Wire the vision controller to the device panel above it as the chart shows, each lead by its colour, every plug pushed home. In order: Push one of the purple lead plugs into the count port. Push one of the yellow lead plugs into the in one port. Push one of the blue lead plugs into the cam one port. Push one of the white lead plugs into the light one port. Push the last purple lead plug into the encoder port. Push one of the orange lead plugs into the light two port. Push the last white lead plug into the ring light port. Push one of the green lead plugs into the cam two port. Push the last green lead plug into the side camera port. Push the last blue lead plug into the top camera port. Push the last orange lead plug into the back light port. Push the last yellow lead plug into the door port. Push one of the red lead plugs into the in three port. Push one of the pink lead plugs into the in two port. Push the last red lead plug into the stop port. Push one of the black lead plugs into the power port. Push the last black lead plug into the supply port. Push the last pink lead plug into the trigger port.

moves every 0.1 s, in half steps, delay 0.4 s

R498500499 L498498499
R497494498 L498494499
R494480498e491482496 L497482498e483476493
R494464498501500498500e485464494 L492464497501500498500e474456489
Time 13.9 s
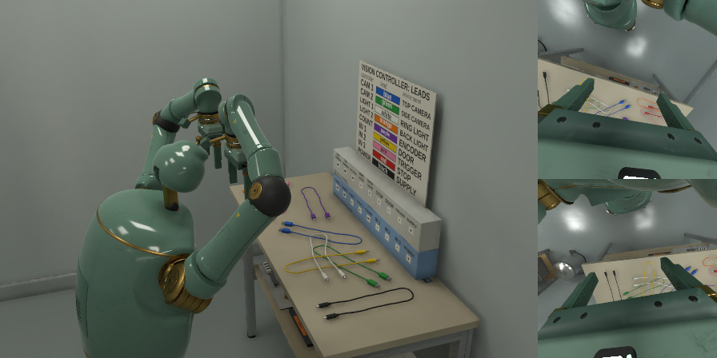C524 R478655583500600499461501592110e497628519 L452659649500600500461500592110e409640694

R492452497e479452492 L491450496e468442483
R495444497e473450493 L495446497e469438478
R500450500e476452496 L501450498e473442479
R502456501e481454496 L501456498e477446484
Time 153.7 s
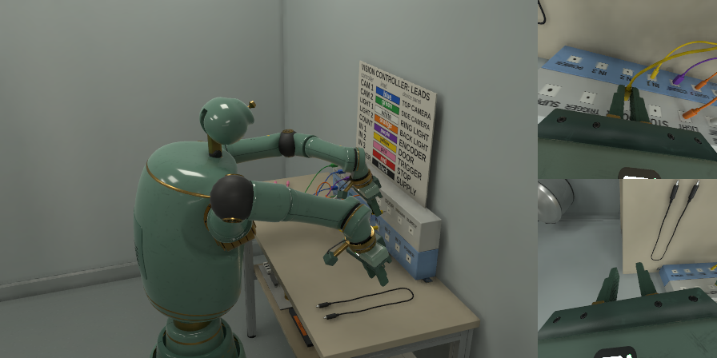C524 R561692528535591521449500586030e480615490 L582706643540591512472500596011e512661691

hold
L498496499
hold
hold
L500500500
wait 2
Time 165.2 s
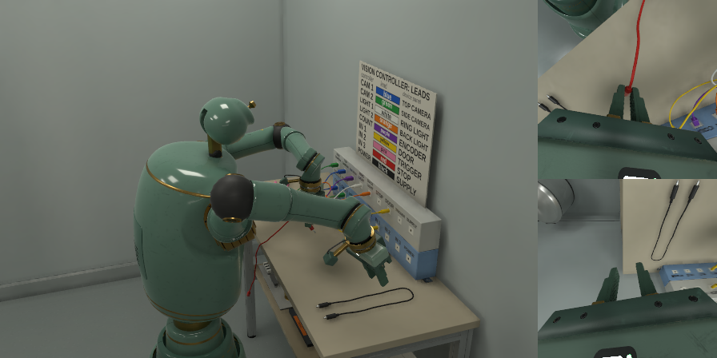C524 R561692528535591521449500586030e480615490 L528712633499600501548499588011e506658705

L564500435492468479500
L575500486492466465500
L587500536493464453500
L592502567495464445500
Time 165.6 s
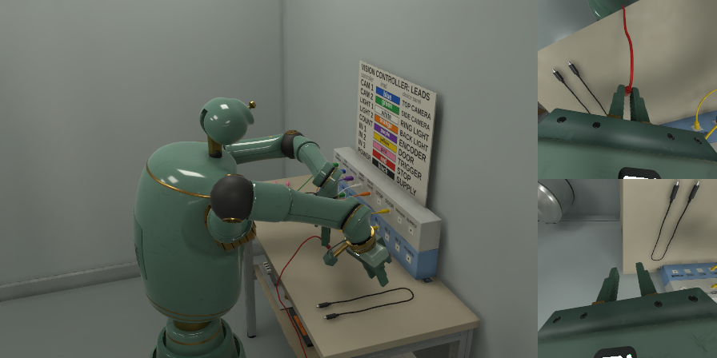C524 R561692528535591521449500586030e480615490 L537712608500600501531499595011e516656676

L594510577498464442500e495510553
L593520579504464444500e496522536
L590540573508468451500e500536515
L585558564508474460500e502548501
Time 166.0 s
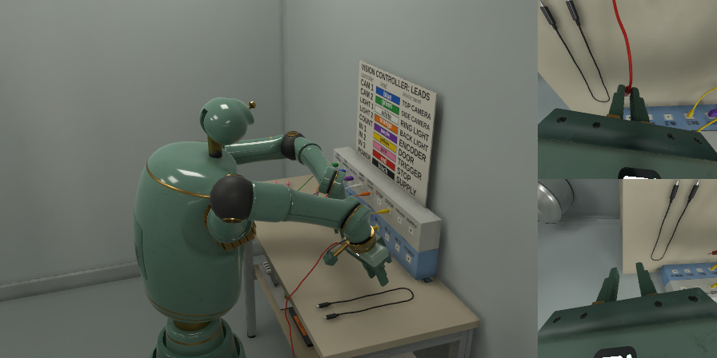C524 R561692528535591521449500586030e480615490 L556712604529596501502498600011e516655671

L572562549505482471500e503550493
L559558534503490484500
L541542521503496493500
L525526514
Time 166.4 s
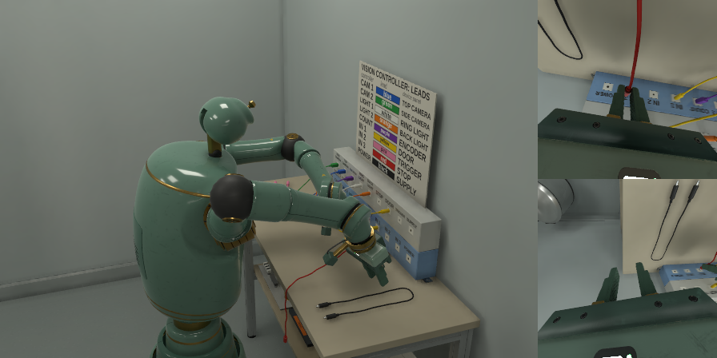C524 R561692528535591521449500586030e480615490 L575719620561578515478499597011e516659678

L511514510
hold
hold
hold
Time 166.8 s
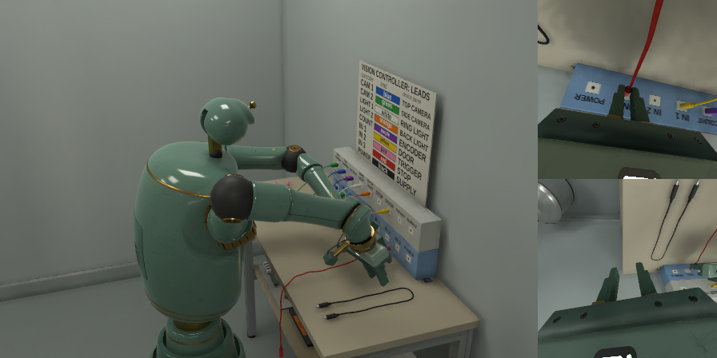C524 R561692528535591521449500586030e480615490 L587729626568570521471499596011e516669675

hold
hold
hold
hold
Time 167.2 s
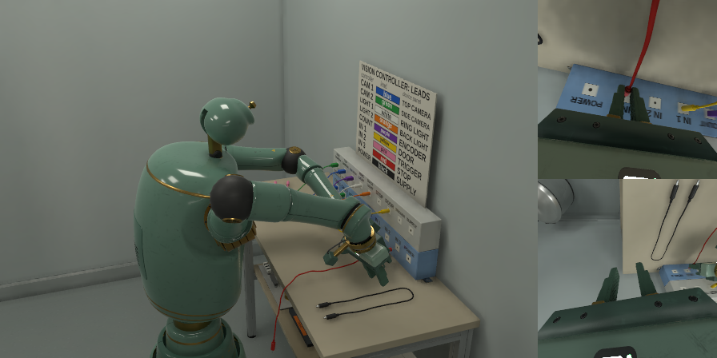C524 R561692528535591521449500586030e480615490 L588730626568570521471499596011e516670675

hold
hold
hold
hold
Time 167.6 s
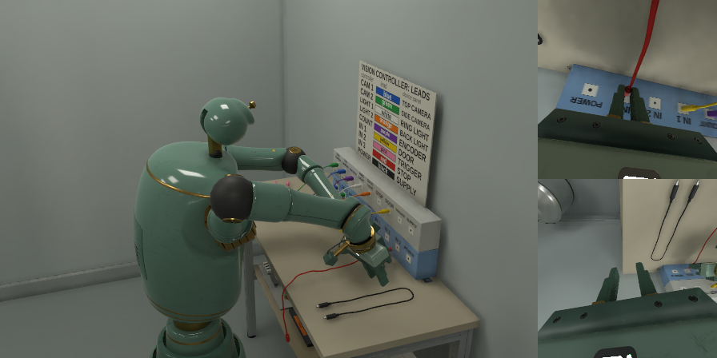C524 R561692528535591521449500586030e480615490 L588731626568571521471499596011e516670675

hold
hold
hold
hold
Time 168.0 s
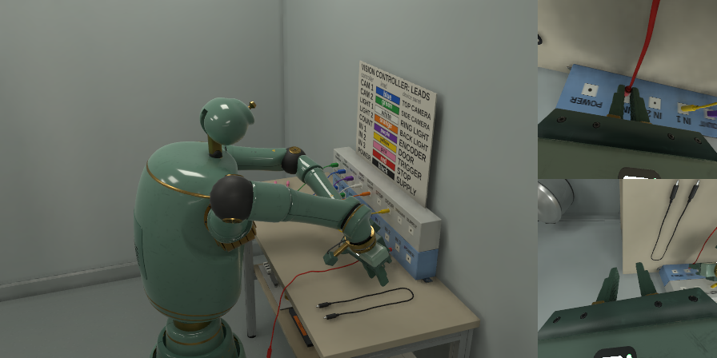C524 R561692528535591521449500586030e480615490 L588731627568571521471499596011e516670675

hold
hold
hold
hold
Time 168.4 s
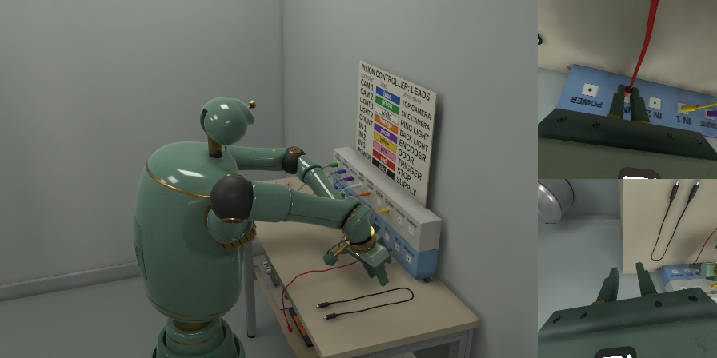C524 R561692528535591521449500586030e480615490 L588731627568571521471499596011e516670675

hold
hold
hold
hold
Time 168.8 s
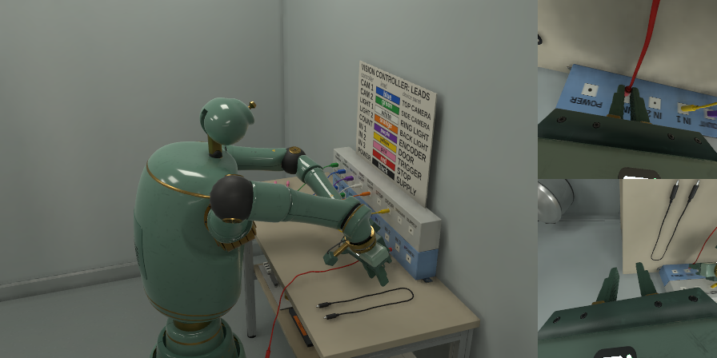C524 R561692528535591521449500586030e480615490 L588731627568571521471499596011e516670675

hold
hold
hold
hold
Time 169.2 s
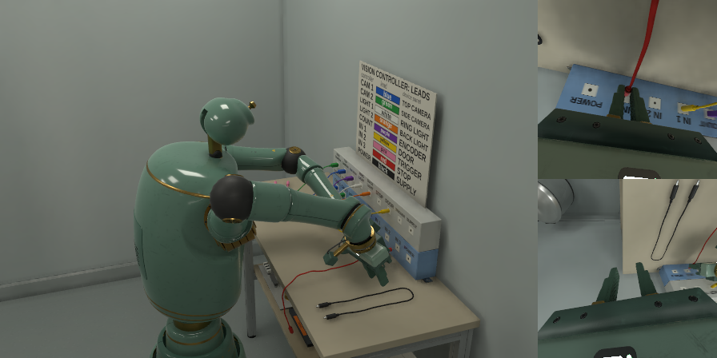C524 R561692528535591521449500586030e480615490 L588731627568571521471499596011e516670675

hold
hold
hold
hold
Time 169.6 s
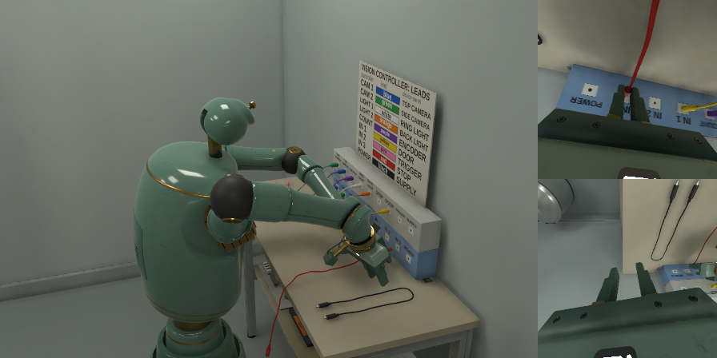C524 R561692528535591521449500586030e480615490 L588731627568571521471499596011e516670675

hold
hold
hold
hold
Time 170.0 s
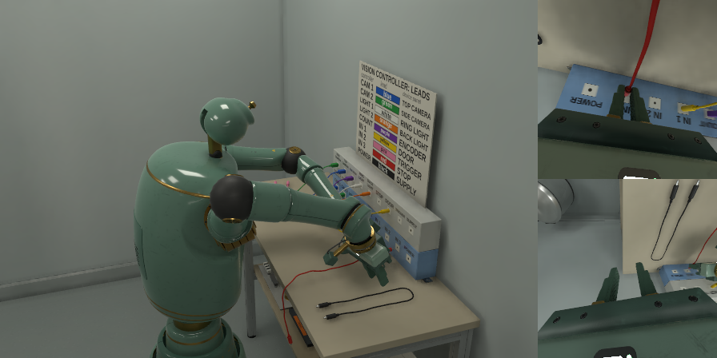C524 R561692528535591521449500586030e480615490 L588731627568571521471499596011e516670675

hold
hold
hold
hold
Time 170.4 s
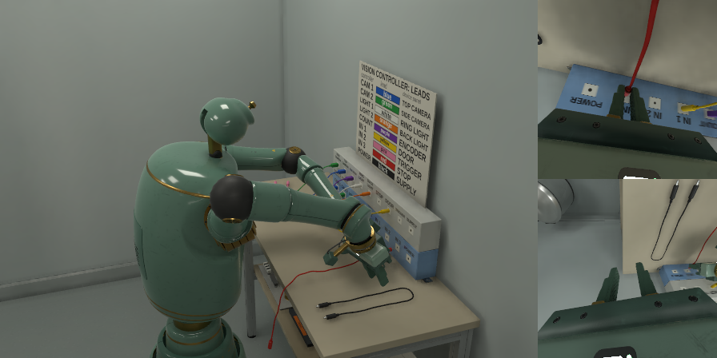C524 R561692528535591521449500586030e480615490 L588731627568571521471499596011e516670675

hold
hold
hold
hold
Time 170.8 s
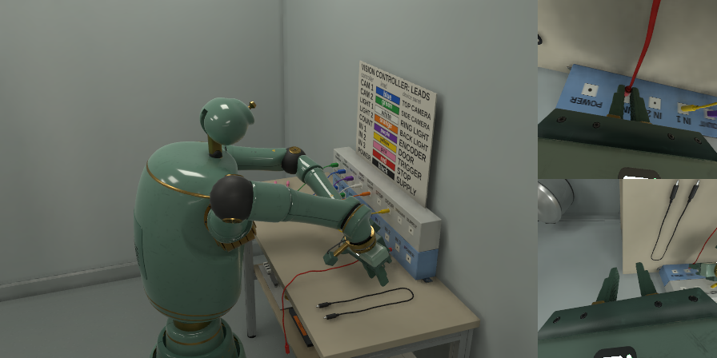C524 R561692528535591521449500586030e480615490 L588731627568571521471499596011e516670675

hold
hold
hold
hold
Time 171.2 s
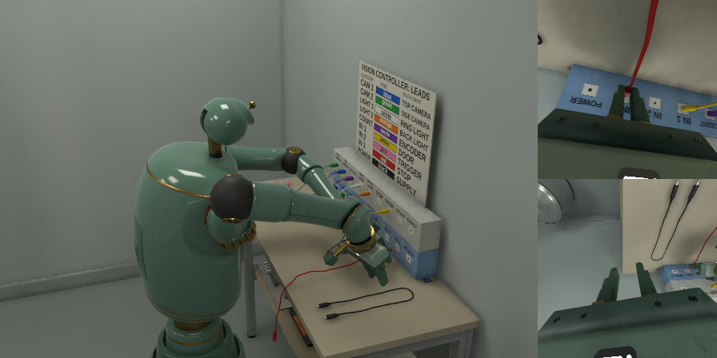C524 R561692528535591521449500586030e480615490 L588731627568571521471499596011e516670675

hold
hold
hold
hold
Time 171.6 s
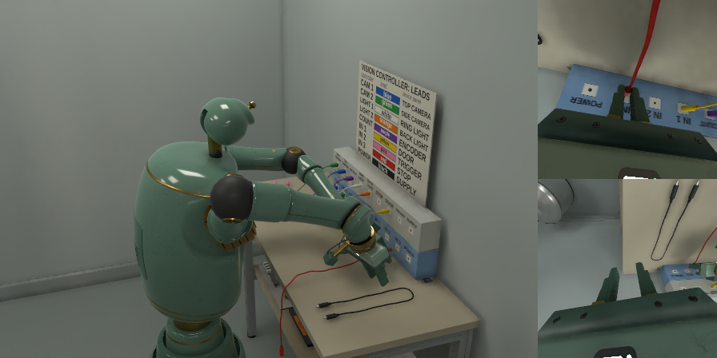C524 R561692528535591521449500586030e480615490 L588731627568571521471499596011e516670675

hold
hold
hold
hold
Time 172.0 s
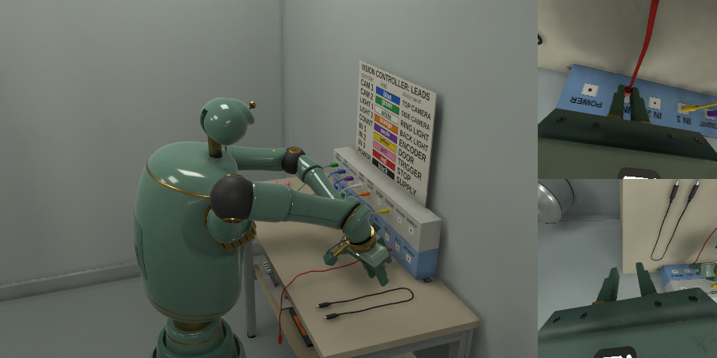C524 R561692528535591521449500586030e480615490 L588731627568571521471499596011e516670675

hold
hold
hold
hold
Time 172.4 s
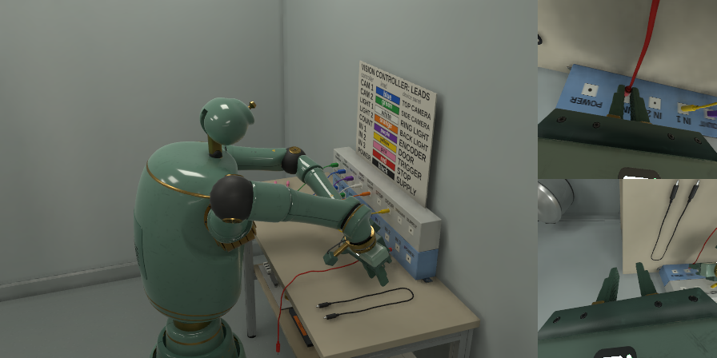C524 R561692528535591521449500586030e480615490 L588731627568571521471499596011e516670675

hold
hold
hold
hold
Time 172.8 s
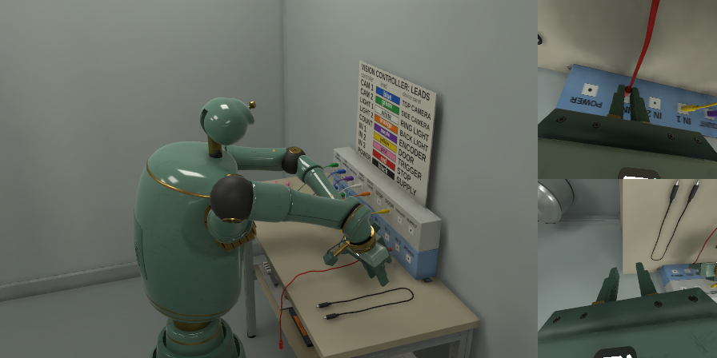C524 R561692528535591521449500586030e480615490 L588731627568571521471499596011e516670675

hold
hold
hold
hold
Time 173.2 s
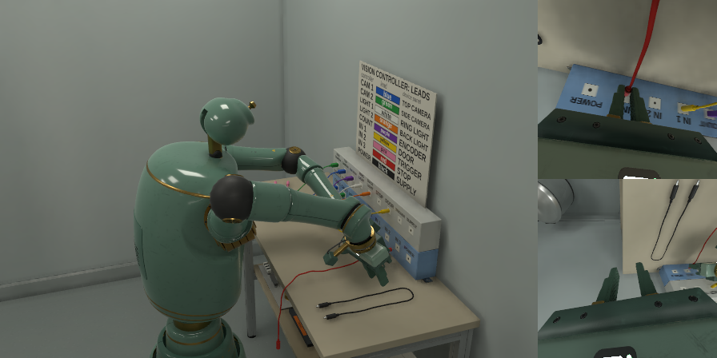C524 R561692528535591521449500586030e480615490 L588731627568571521471499596011e516670675

hold
hold
hold
hold
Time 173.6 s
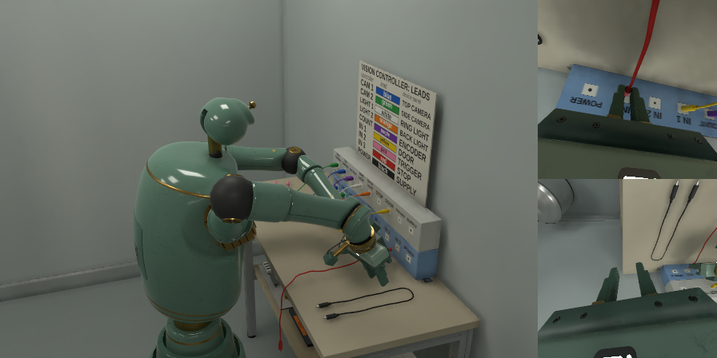C524 R561692528535591521449500586030e480615490 L588731627568571521471499596011e516670675

hold
hold
hold
hold
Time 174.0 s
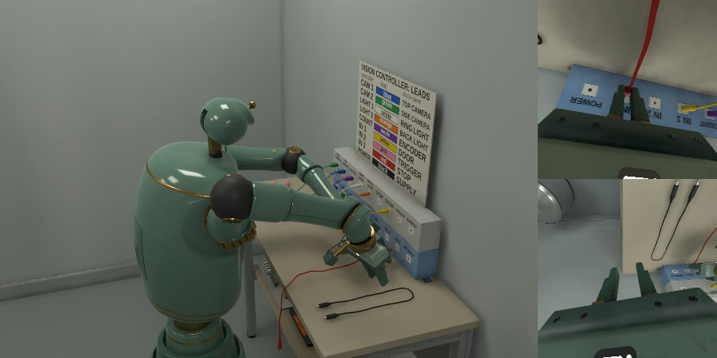C524 R561692528535591521449500586030e480615490 L588731627568571521471499596011e516670675

hold
hold
hold
hold
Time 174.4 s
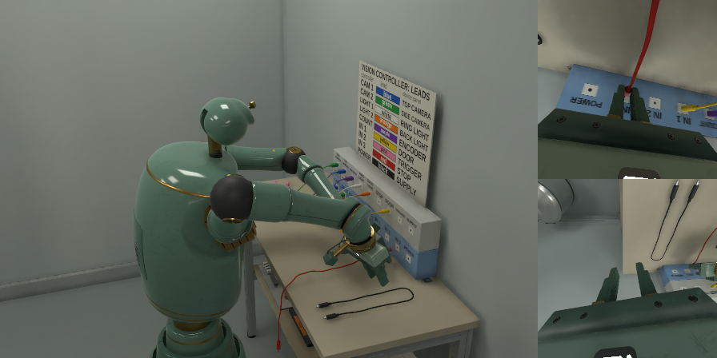C524 R561692528535591521449500586030e480615490 L588731627568571521471499596011e516670675

hold
hold
hold
hold
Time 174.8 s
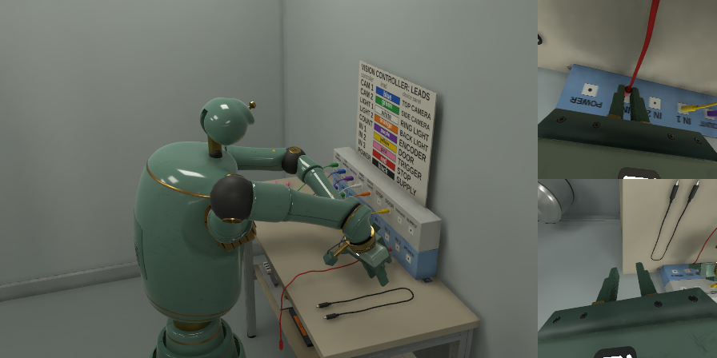C524 R561692528535591521449500586030e480615490 L588731627568571521471499596011e516670675

hold
hold
hold
hold
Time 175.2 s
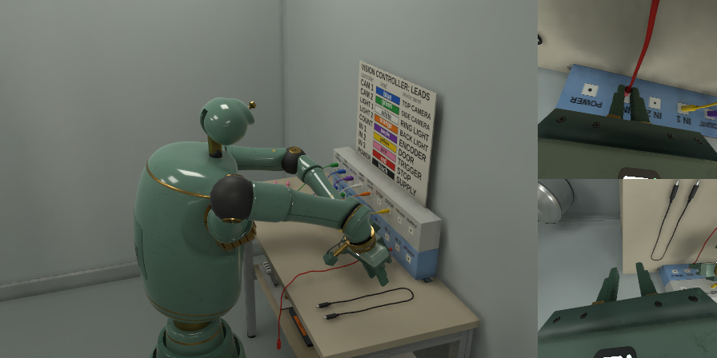C524 R561692528535591521449500586030e480615490 L588731627568571521471499596011e516670675

hold
hold
hold
hold
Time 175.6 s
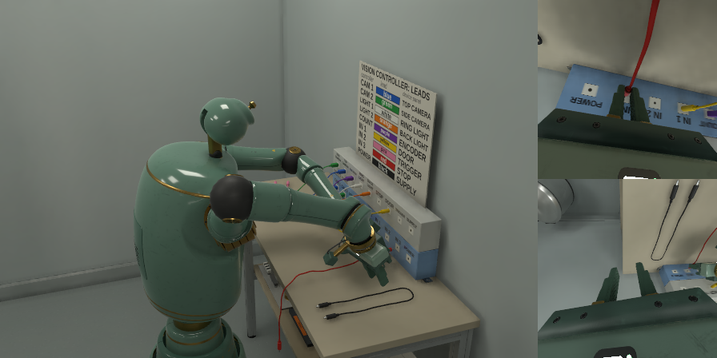C524 R561692528535591521449500586030e480615490 L588731627568571521471499596011e516670675

hold
hold
hold
hold
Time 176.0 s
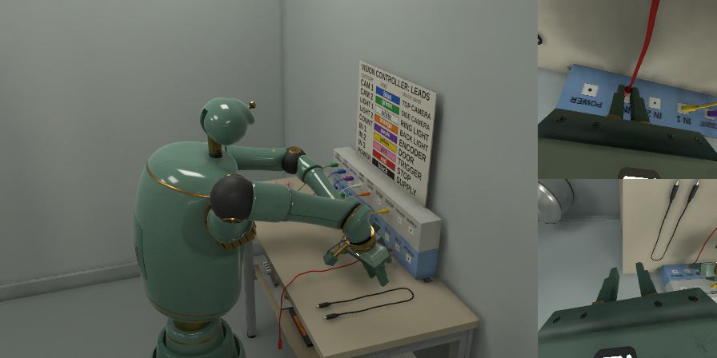C524 R561692528535591521449500586030e480615490 L588731627568571521471499596011e516670675

L488484497
L475464493498500499500
L460436490
L454408490e496436518
L464386496e493418514
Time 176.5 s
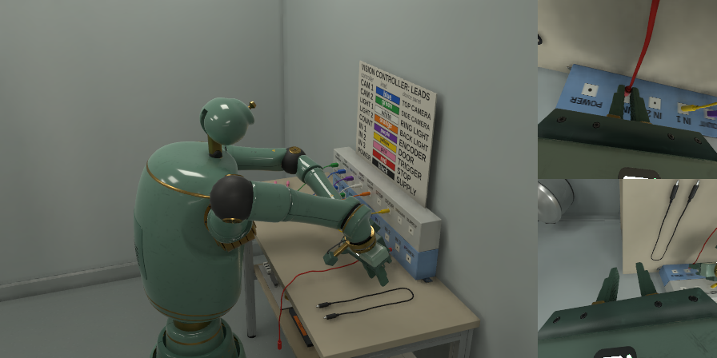C524 R561692528535591521449500586030e480615490 L588731627568571521471499596011e516670675

L480374504
L491370509499500502500
L498368514
L503368517
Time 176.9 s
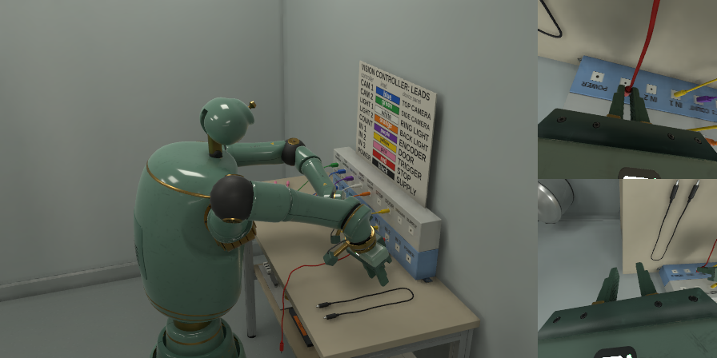C524 R561692528535591521449500586030e480615490 L580717625568570520472501596011e516661679

L508368517
L513370519
L517376521
L518386522
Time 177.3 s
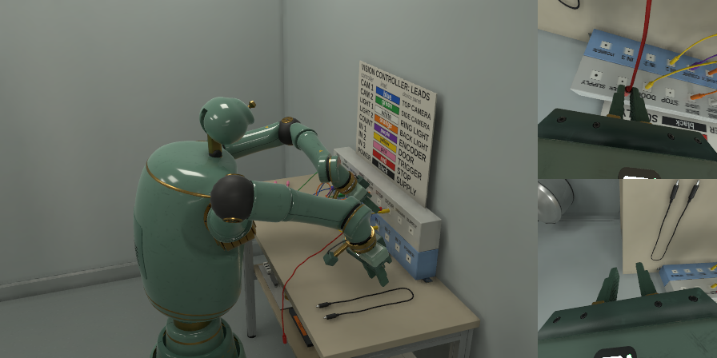C524 R561692528535591521449500586030e480615490 L578690626568571519472501596011e513645682

L518396519
L517410517
L517420517
L515428516
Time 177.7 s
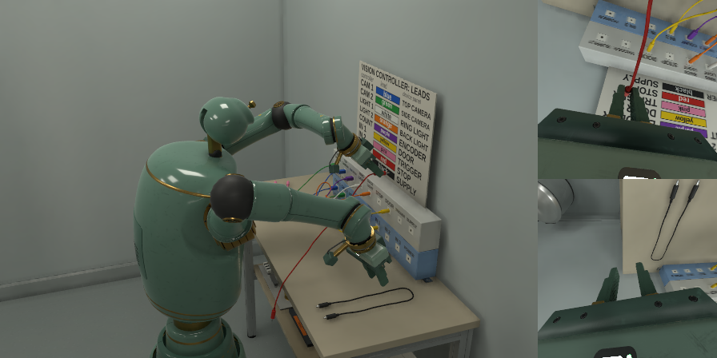C524 R561692528535591521449500586030e480615490 L580662631568571520471501596011e508632682

L515432516
L514434513
L512440512
L509454509
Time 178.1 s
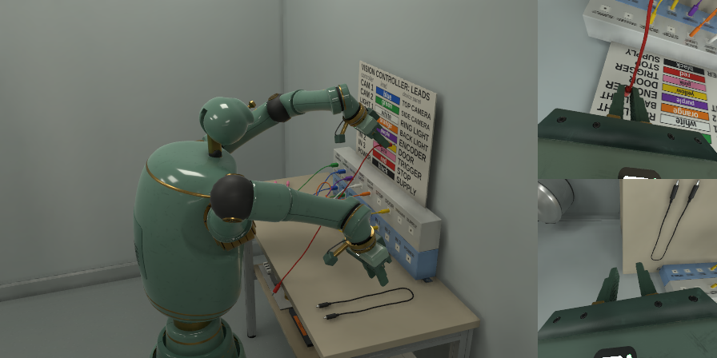C524 R561692528535591521449500586030e480615490 L584641634567571520471501596011e505625678

L506470507
L503486504
hold
hold
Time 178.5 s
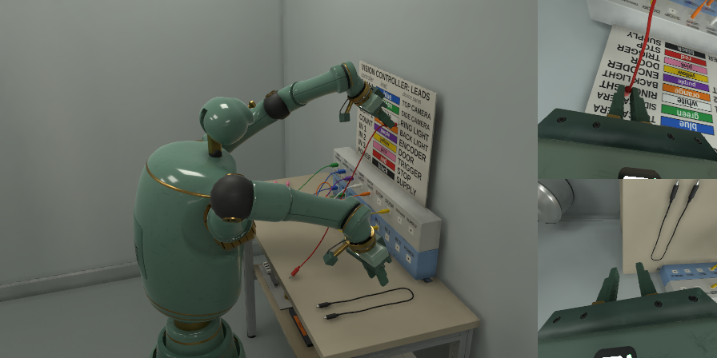C524 R561692528535591521449500586030e480615490 L588627638567571520471501596011e504620671

hold
L497498501500502500500
hold
hold
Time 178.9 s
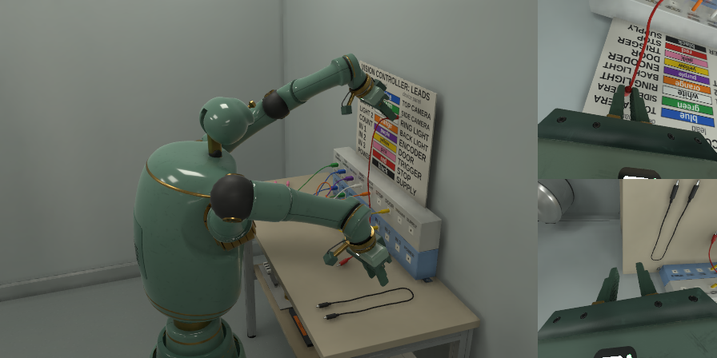C524 R561692528535591521449500586030e480615490 L589624638568571520471501596011e503619669

hold
hold
hold
hold
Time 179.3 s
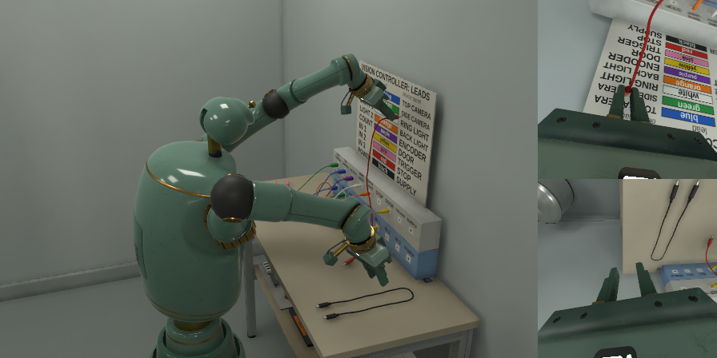C524 R561692528535591521449500586030e480615490 L589623638568571520472500596011e503619669

L484498506500502500500
L465496513500508500500
L440492525500514500500
L417490532500518500500
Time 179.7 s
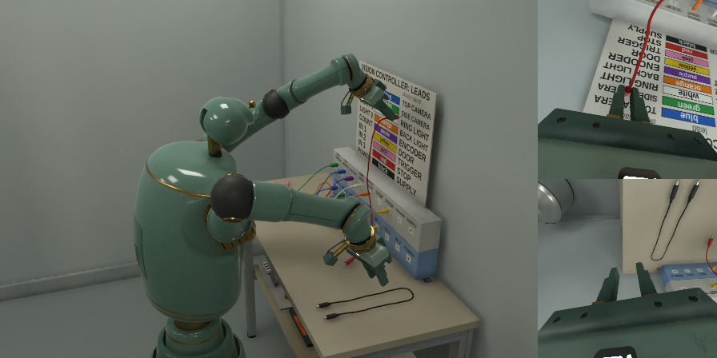C524 R561692528535591521449500586030e480615490 L589623639568571520472501596011e503619669

L401490538499522502500
L396490538501524503500
L395490539501524503500
L397490540501524503500
